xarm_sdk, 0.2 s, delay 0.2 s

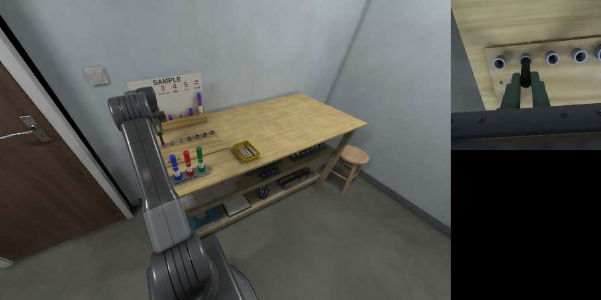R 774 -59 932, 0 0 -100, -2 -100 0, 14. Base. Camera -92 -39 1471, 67 -35 -65, -46 -89 0
arm.set_servo_cartesian([773.8, -58.6, 932.1, 180.0, 0.1, -1.3])
arm.set_gripper_position(108)
base.move(0.0, 0.0, 0.0)

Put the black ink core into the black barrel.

arm.set_servo_cartesian([773.4, -59.2, 952.1, 180.0, 0.1, -1.3])
arm.set_gripper_position(84)
base.move(0.0, -0.1, 0.0)
